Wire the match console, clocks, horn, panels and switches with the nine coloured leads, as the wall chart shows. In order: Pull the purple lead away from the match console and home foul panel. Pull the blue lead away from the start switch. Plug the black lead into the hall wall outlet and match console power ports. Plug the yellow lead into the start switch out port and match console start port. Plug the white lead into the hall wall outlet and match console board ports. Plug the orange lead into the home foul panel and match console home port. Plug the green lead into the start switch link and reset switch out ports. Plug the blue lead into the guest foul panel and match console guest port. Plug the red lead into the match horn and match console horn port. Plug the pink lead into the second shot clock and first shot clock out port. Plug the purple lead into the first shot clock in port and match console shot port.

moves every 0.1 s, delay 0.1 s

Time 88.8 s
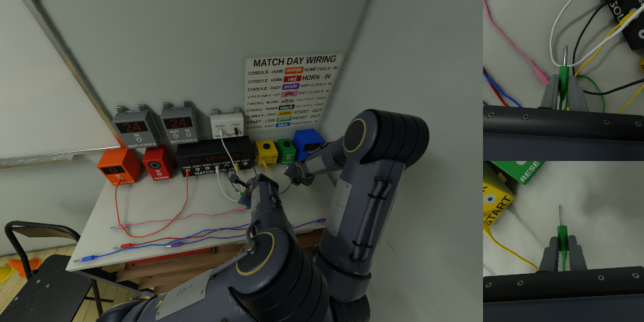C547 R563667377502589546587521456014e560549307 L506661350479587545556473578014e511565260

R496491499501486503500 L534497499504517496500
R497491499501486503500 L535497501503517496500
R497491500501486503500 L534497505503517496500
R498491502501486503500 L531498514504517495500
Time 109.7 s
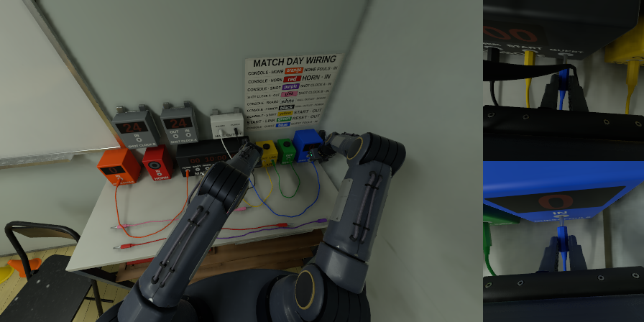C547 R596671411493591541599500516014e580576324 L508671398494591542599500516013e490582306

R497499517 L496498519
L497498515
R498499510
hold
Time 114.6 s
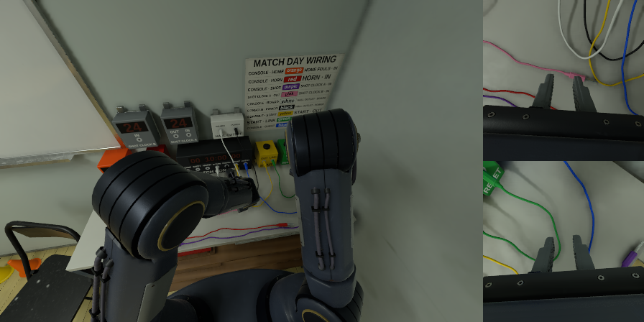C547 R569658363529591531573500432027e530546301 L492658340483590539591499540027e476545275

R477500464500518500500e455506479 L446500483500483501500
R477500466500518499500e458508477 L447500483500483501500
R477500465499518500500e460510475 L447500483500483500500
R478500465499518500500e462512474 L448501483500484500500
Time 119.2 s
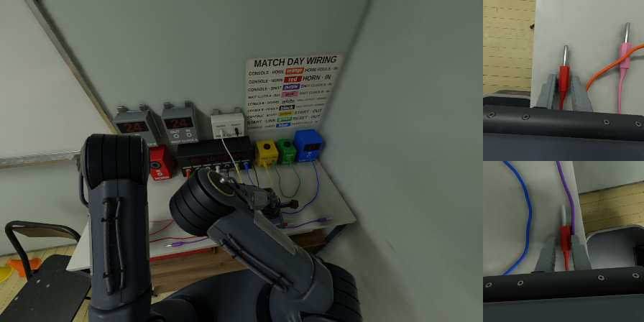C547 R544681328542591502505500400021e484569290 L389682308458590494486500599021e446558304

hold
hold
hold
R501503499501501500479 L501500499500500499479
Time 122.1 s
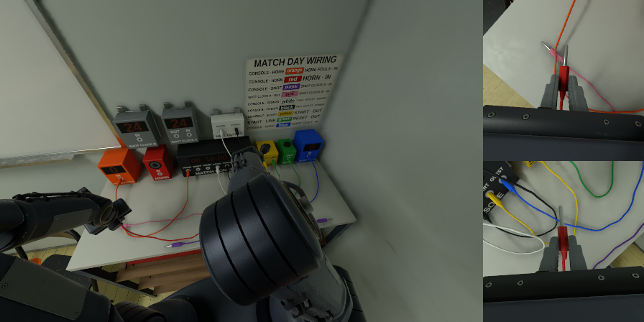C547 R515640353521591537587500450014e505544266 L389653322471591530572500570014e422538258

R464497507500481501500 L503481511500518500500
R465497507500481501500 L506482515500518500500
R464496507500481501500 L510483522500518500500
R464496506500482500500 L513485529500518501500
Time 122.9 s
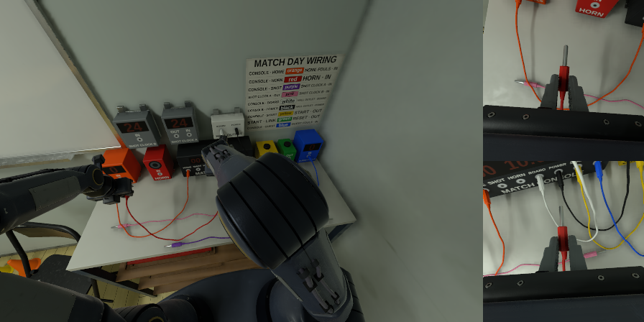C547 R482638360498591542600500505014e508543274 L396640342490591540597500525014e418539258

R471523519501494500500e476521523 L511521536501506500500
R474530523500498501500 L507528532
R476534525 L505533530
R478534524 L504533527
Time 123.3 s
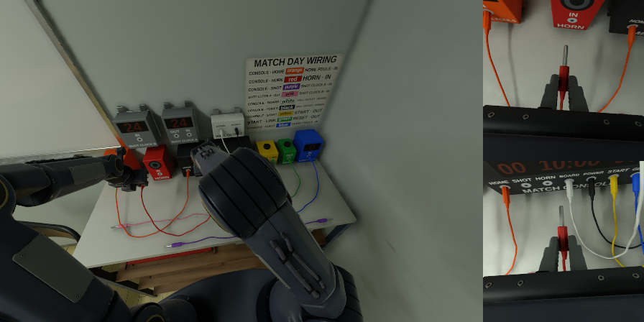C547 R469647369494591541599500515014e500552284 L401649358494591541599500515014e417545275

R483532521 L503531522
R490529517 L502528518
R495526513 L500524514
R498524511 L500521510
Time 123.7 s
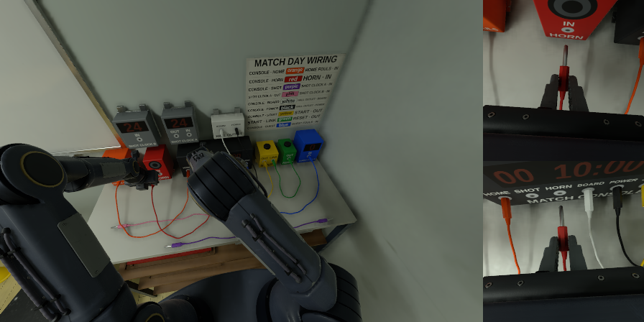C547 R461662378493591541599500515014e492564294 L402663368494591542599500516014e416554289

R499518508 L500516507
R501511505 L500510504
R501504502 L501504501
R501501500
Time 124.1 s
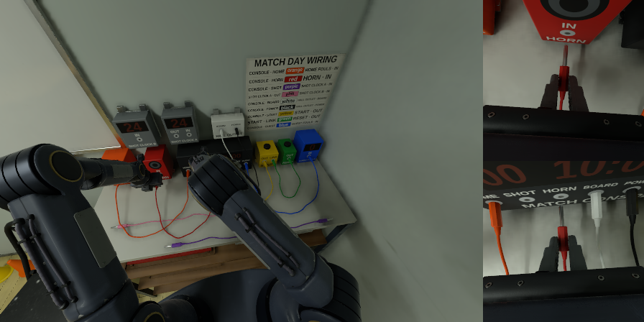C547 R461670382493591541599500515014e490570299 L401671372494591542599500516014e415559296

hold
hold
R502499502501500500500 L500499502
R501499505502499500500 L500498504
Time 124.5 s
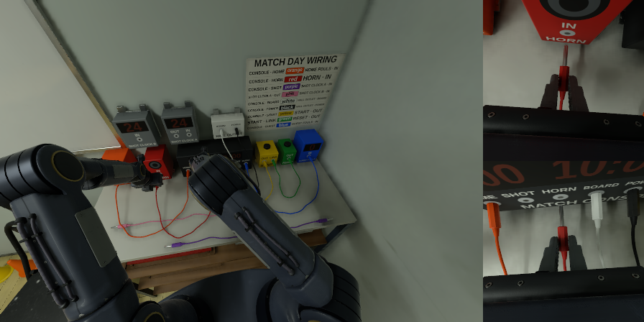C547 R460671382493591542599500515014e490571300 L401671372494591542599500516014e415559296

R501499508 L500498506499501500500
R500498510501500500500 L500499507
R499499513 L499499509
R499499515 L499499511
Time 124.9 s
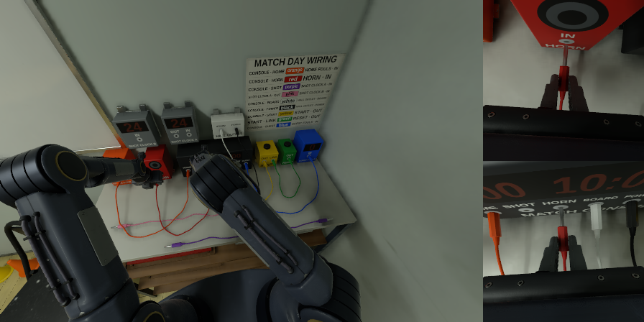C547 R460671387493590543599500516014e490572302 L401671376494591541599500515014e415561297

R499499516 L499499512
R498499519 L498499514
R498499520 L498499516
R499499518 L498499517
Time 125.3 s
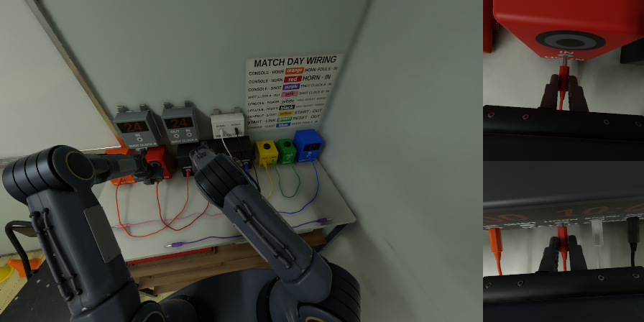C546 R459671393494591542599500516014e490576307 L400671382494591540599500515014e415564301

L498499516
R500499512 L498499517
L498499513
hold
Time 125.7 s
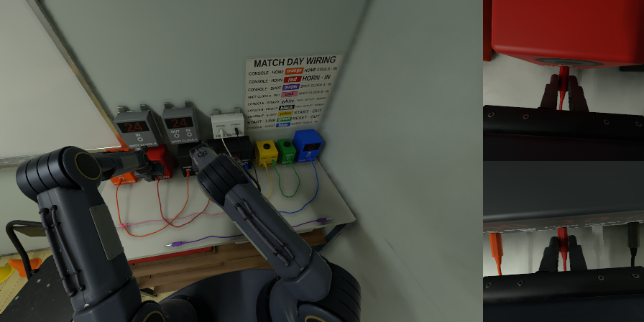C546 R459671395494591541599500516014e490578310 L399671386495592539599500515014e415567305

hold
R501499505 L499499504
R502499499 L501499499
R502499498 L501499498
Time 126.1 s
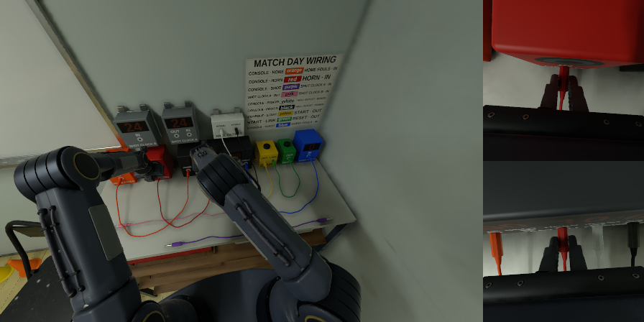C546 R459671394493591542599500516014e491578309 L399671384495592540599500514014e415567303

R502499498 L501498498
L501498499501500501500
hold
hold
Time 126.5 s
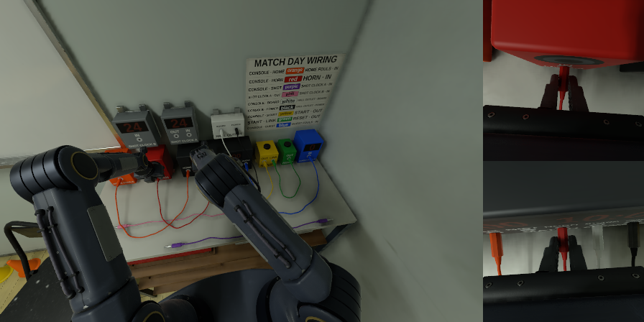C547 R459671393493590543599500516014e491576306 L400671383494591541599500515014e415565302

R502499499501500500513 L501498499500500500514
hold
R502499498
hold
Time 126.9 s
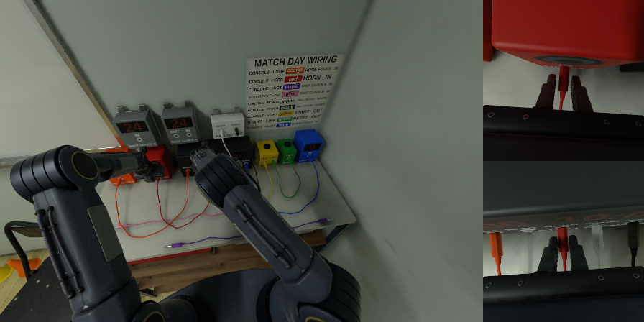C547 R459671393493590543599500516023e491576306 L400671383494591541599500515027e415565302

hold
hold
Le493503499
hold
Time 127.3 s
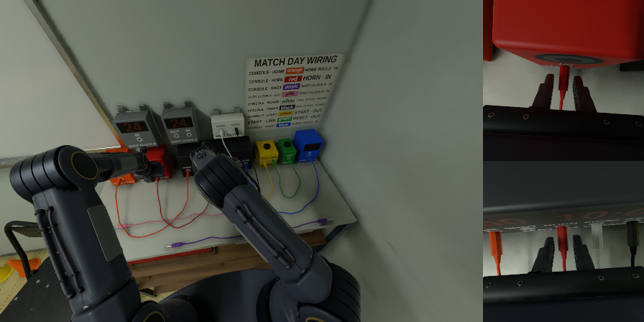C547 R459671393493590544599500516027e490576306 L400671383494591541599500515028e415565302

R502495497 L501495496e494499496
R503490493 L503490493501499500500
R504481487500503500500 L503480487501496500500
R505474482500507500500 L502472482500493500500
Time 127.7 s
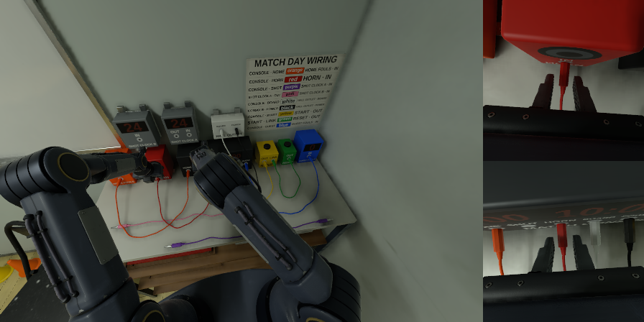C547 R460668390493590544599500515027e491574304 L400668381493591541599500516028e413564299

R509474477500512500500 L500473477500489500500
R515479474500516500500 L497479474500484500500
R519488475500518500500e489493470 L493488475500482500500
R522496476499519500500e489498474 L490495476500481500500
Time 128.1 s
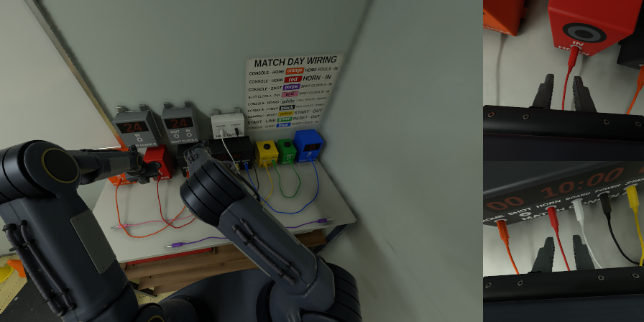C547 R464658381502590544600500496027e489566293 L399658371485591539594500535028e420554292

R523500476499518500500 L488500476499481500500
R524500475500518500500 L489500476499481501500
R524500474500519500500 L489500475500481501500
R523501475500519500500 L489500475500481500500
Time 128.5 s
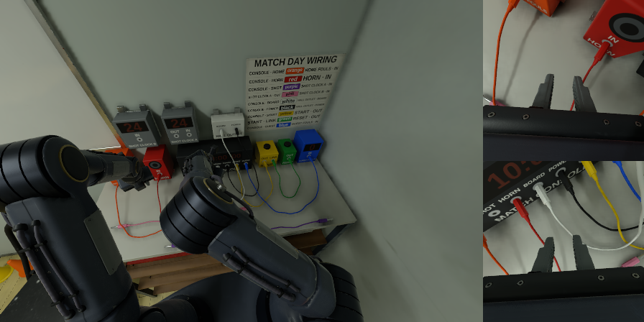C547 R474658370514590541595500468027e485565282 L393658361474591533579500561028e428549290

R523501475499519500500 L488500475500481500500
R524501474499519499500 L488500474500481501500
R524500475500519500500 L490500474500481501500
R524500474500519500500 L489500474500481500500
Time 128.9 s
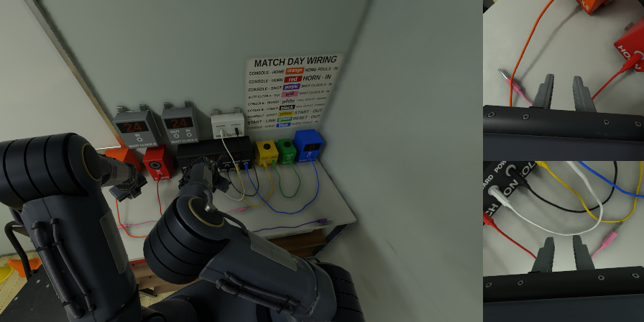C547 R484658359525590535581500442027e482565273 L387658350466591525559500581028e434548290

R523501477499519500500 L489500475500481500500
R522501480499519500500 L489500474499480500500
R521501485500519500500 L490500475499481500500
R520501489500519500500 L490501475500482500500
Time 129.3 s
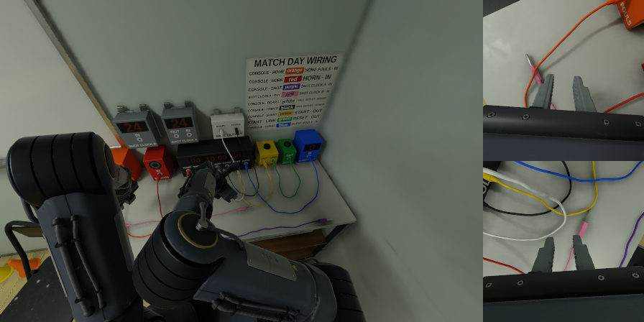C547 R493659350534590526561500421027e480566267 L382659339461591513532500595028e440548291

R519503492500518500500e493510504 L491502476500482501500
R517506494500518500500 L492505477500481501500
R513513495500518500500 L494513483500481500500
R508520496500517500500 L496520489500483500500
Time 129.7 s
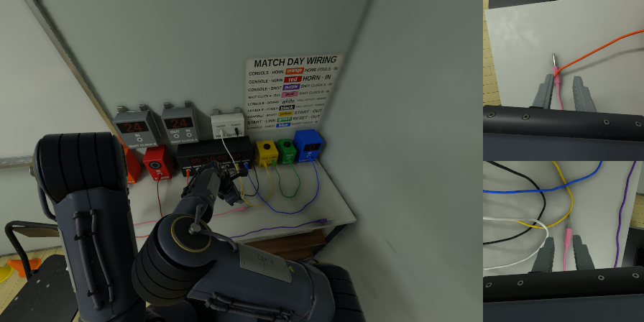C547 R501661347540590515536500407027e477570268 L378661329458591502503500600028e443549294

R504520497499513500500 L499520494500487500500
R503516498500508500500 L501515497500492500500
R501509498500504500500 L501508498500496500500
R501502499
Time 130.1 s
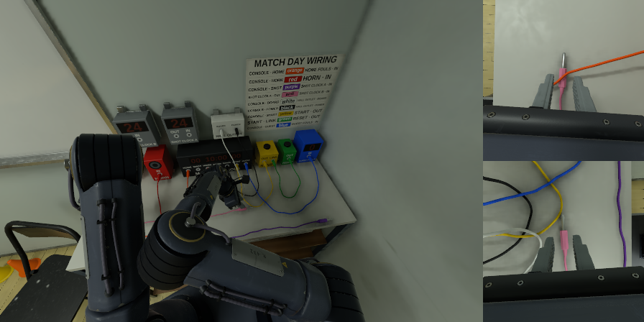C547 R502669346542590508519500402027e474576273 L377669327459591494486500599028e444556302

hold
hold
hold
Le496499498
Le492497496
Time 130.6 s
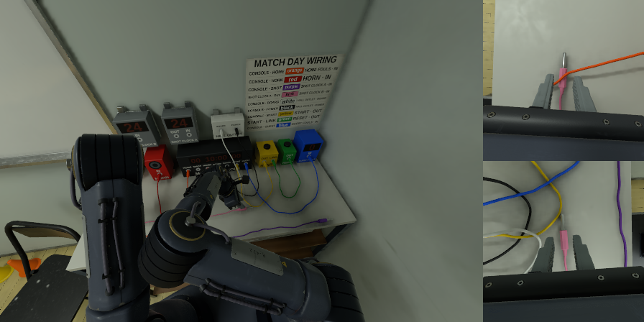C547 R502669346542590508519499402027e474577274 L377670327459591494486500599028e444557302

R501499499500500501495 L501499499500500500494e491497495
R495501498 L499502499e492501500
R488503496501500500500 L495507499500500501500e493506506
R482506495 L489512498
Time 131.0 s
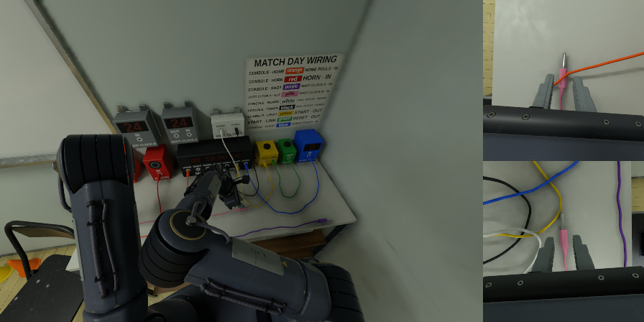C547 R501669346541591507519499402023e474577274 L376670327459591494486500599027e440556301

R481508495500500501500 L485514497
R492511498 L483514497
R507515501 L483513497
R515517502 L486513497
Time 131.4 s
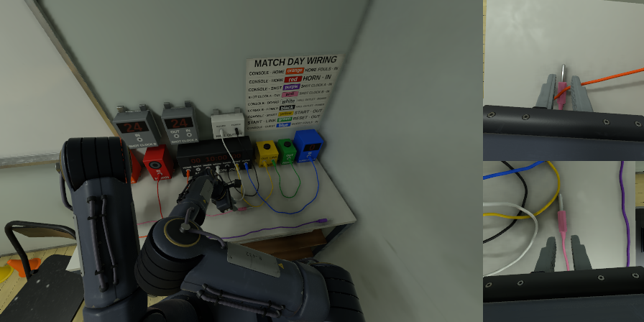C547 R495673344541591508519500402022e472580272 L370676326458591494486500599022e435560305

R517516502 L489511497
R514513502 L498507499
R510510501 L509503500
R506505500 L516500501
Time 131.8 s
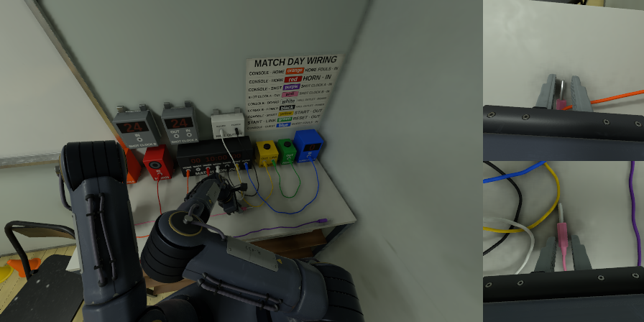C547 R501680345541591508519500402022e472582276 L365681326458591494486500599022e430564307

R503501499501500500500 L518499502
L519499502
L518500502
L515499502
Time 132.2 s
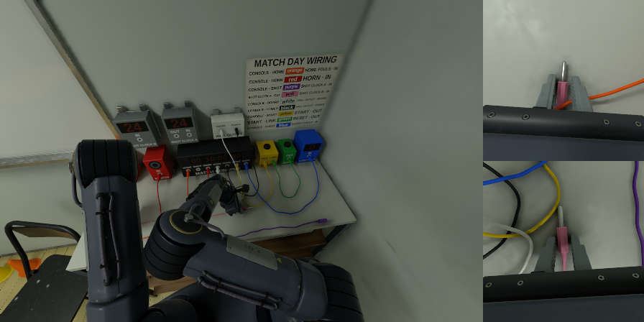C547 R502682346541591509519501402022e472583277 L372682327458591494486500599022e436564308

L512499501
L507499500
hold
L502499499
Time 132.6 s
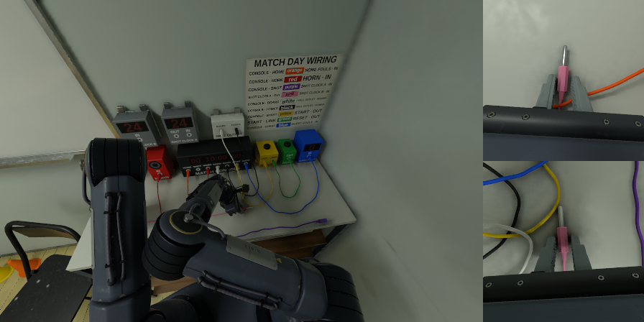C547 R502682346541591509519501402022e472583277 L377682327458590494486500599022e440564309

hold
R501500499500500500479 L501499499500500500479
hold
hold
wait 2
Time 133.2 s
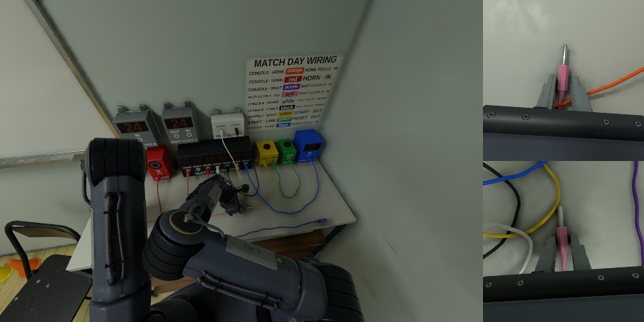C547 R502682345541591508519500402015e472583277 L377682327458591494486500599015e440564309

hold
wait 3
Re508489510
R502500500e516479518
Re518478520
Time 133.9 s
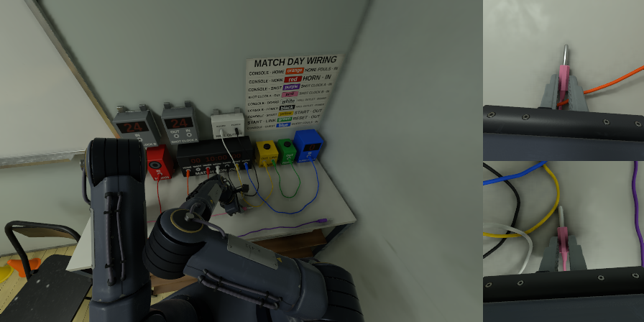C547 R502682346542591509519501402013e473581278 L377682328458591494486500599013e440564309

Re518481519
R501500499e518483519
R500499499500499501500e518484518 L501498499
R499494498500497501500e513486507 L502493498500502500500
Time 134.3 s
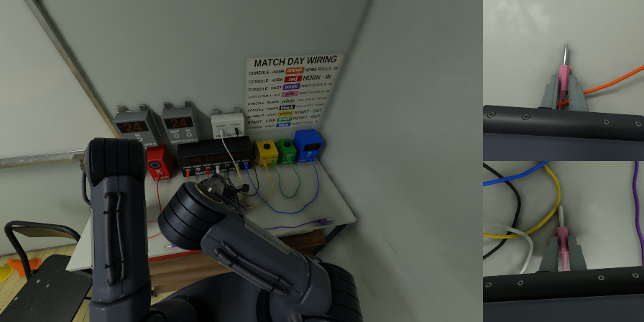C547 R502682346542591509519501402013e481572286 L377682327458590494486500599013e440564309

R498487496501494501500e507487493 L504486496500506500500
R497477492503490501500e507481480 L504477493500511500500
R497470490504486501500e511475472 L504470489500515500500
R496471486504483501500e514474469 L505470484500517500500
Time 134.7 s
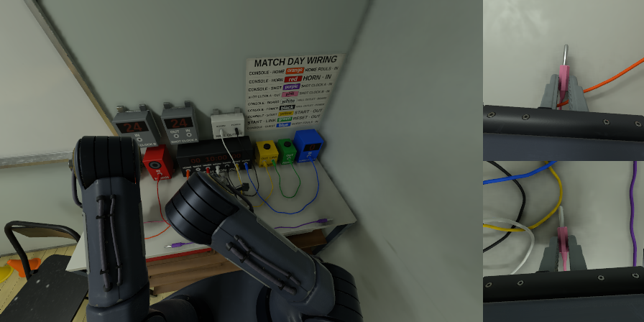C547 R501676344539591514528503404013e486564283 L378676326458591498495500600013e440558303

R494474482504482501500 L507473482500518500500
R493479479504482502500 L509479480500518500500
R491483477504482502500 L509482478500518500500
R490483476503482502500 L510483478500518501500
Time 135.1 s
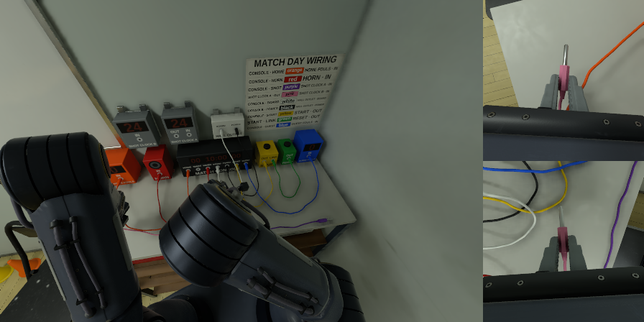C547 R498665337531590529553510415013e492554269 L380665319459591509522500598013e439546288

R487483476503481503500 L511483479500518501500
R482484482503482504500 L512484486500518500500
R475484489503482504500 L512484495500518500500
R468484496503482505500 L512485504499518500500
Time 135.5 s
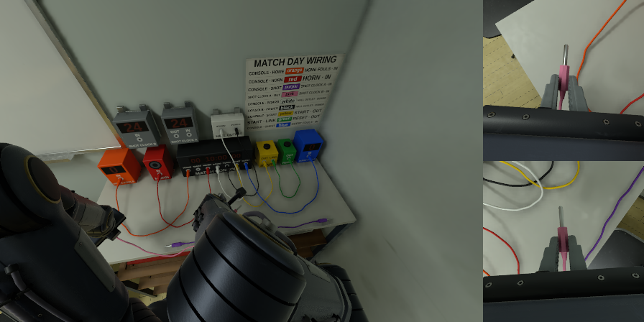C546 R491658328517590541574516434013e500546256 L384658311463590521549500587013e436538270

R462484501503483506500 L513485510500518500500
R459485503503483506500 L513485512500518500500
R460485503503483506500 L513485512500518500500
R459484503503482506500 L513484512500518500500
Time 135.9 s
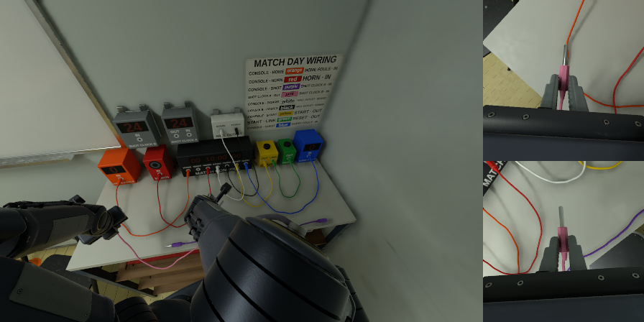C546 R475651328498588547587525457013e506543255 L390652314470591530571500571014e429535255

R459484503502482507500 L513484512500518500500
R461484506501483507500 L512484516500517500500
R463483511501484506500 L510483522500515500500
R470482521501487505500 L506482531500512500500
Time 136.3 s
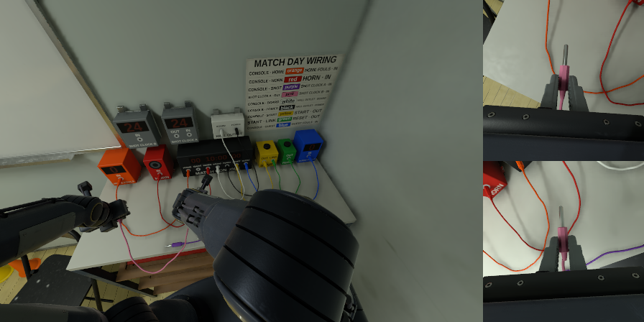C546 R456645330477585547592534482013e510541262 L395645321479591537587500549014e422537245

R476481532501490505500 L502481539500510500500
R482481540500492504500 L500481543500509500500
R485481544500493503500 L498480545501508500500
R485480544500494503500 L497480546501507500500
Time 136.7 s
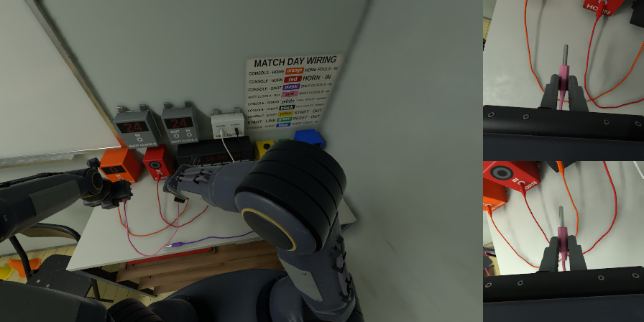C547 R445637343465583543592540498013e514542278 L396637337485591539594500534014e425536254

R485480544500494503500 L498479546500507500500
R485480544500493503500 L498479546500507500500
R485481544500493504500 L498480545501507500500
R486483544500494504500 L497482544501507501500
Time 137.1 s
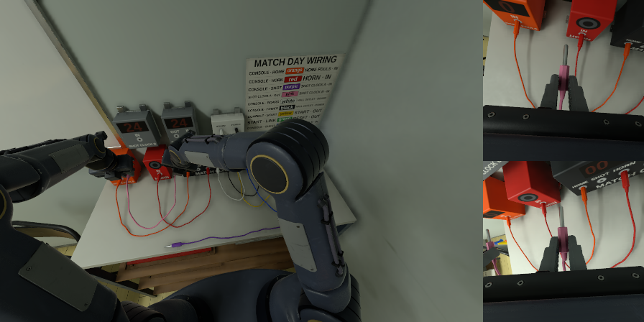C547 R438628363457582539590544507013e517547295 L395628357490591540597500524014e426539268

R487485542500495503500 L497485542501506501500
R490491536 L497491536
R494498529500499501500 L497497529501501500500
R497500520501499501500 L498500520
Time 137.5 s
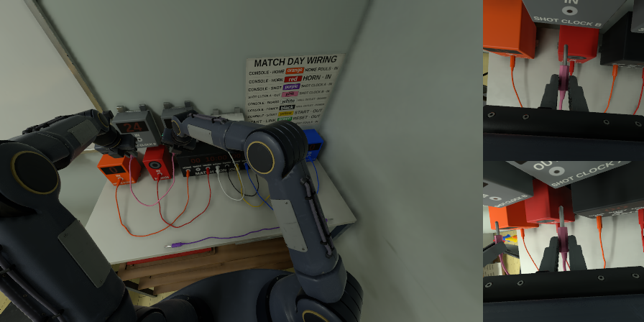C547 R432623382452580535587547513013e516557309 L393623376493591542599500516014e426545282

R499501512 L499501511
R500500504 L501500504
hold
hold
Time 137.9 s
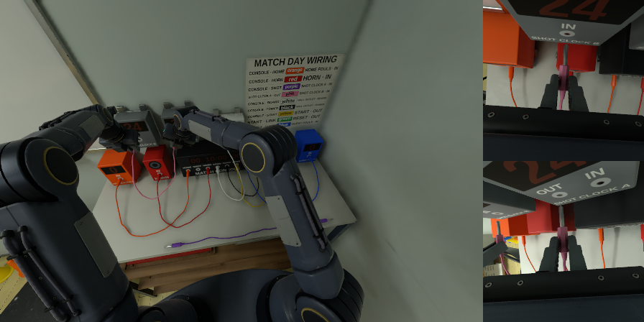C547 R431623388451580535587548514013e515561313 L392623382493590542599500515014e425548287

hold
hold
hold
hold
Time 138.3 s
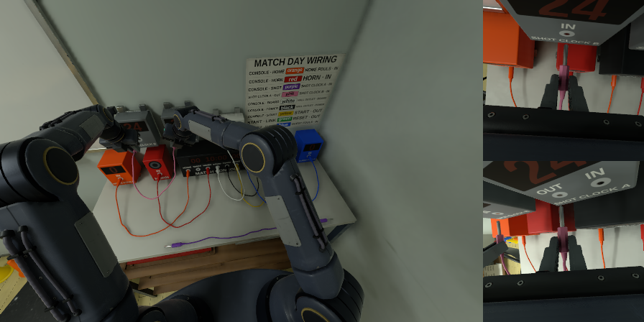C547 R431623388451580535587548514013e514561313 L392623382493590542599500516014e425548287

hold
R501499502 L501499501500501500500
R500499505 L500499504
R500500508500500499500 L499500506
R500500510 L499500507499500500500
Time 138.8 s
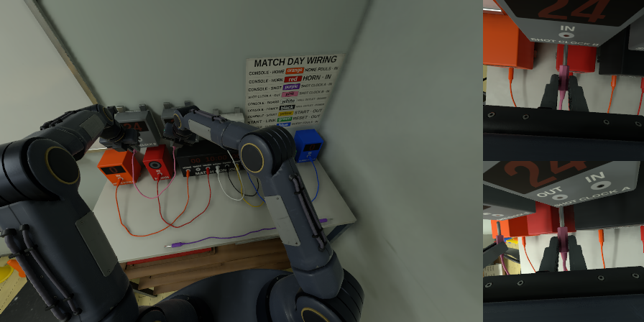C547 R430624390451580535587547514013e514563314 L392623383494590542599500515014e425549288

R499499513 L500499509
R498498515 L500499511
R499499517 L499499512
R499499518 L499499513
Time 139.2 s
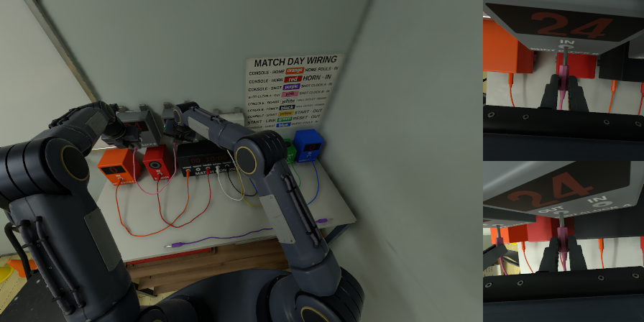C547 R430624395452581534587547514014e511568318 L391624388494591541599500515014e425552293

R499499517 L498499515
R498500519 L498500518
R499500514 L498500517
L498500519
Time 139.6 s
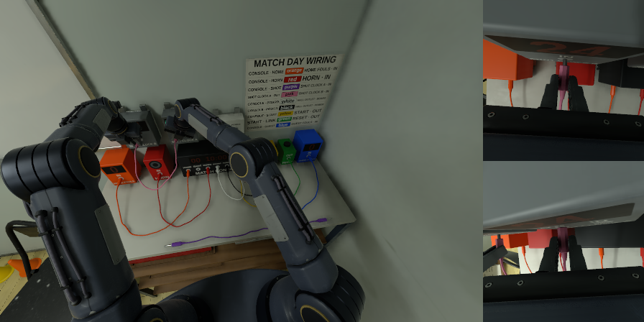C546 R429624401452581533588546513014e507576323 L390624393494592540599500514014e424557299

L498500516
hold
hold
R500499504 L500499505
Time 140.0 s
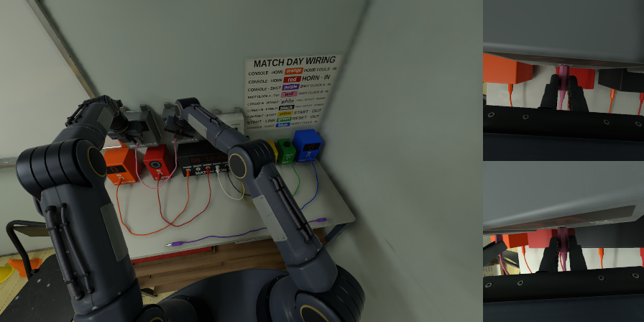C546 R428624402452581533588546513014e507577324 L390624396494592539599500515014e423559302

R501499499 L501499499
R502499498 L501499498
R502499498
hold
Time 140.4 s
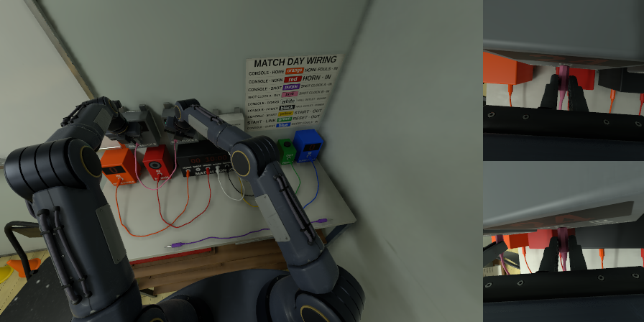C547 R429624400451581534587547514014e509573320 L390624393494591541599500515014e424557298

hold
R502499499501500500514 L501499499501501501514
hold
L502499498501500500500
